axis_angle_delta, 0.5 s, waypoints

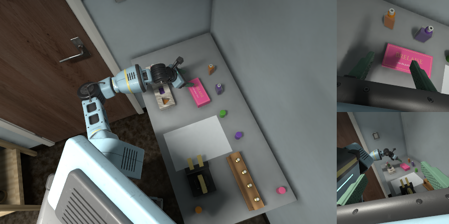R 379 -50 442, -15 99 -7, 99 15 -2, 110. L 276 724 112, 53 35 -77, 55 -84 0, 74. Base. Camera 365 127 1171, -14 36 -92, 99 11 -11

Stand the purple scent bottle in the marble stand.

right position: 0.0 0.0 0.0
left position: 11.9 -2.1 -1.2; rotation: -0.01 0.05 -1.00 17.0; gripper: 7.4
base: 0.0 0.0 0.0
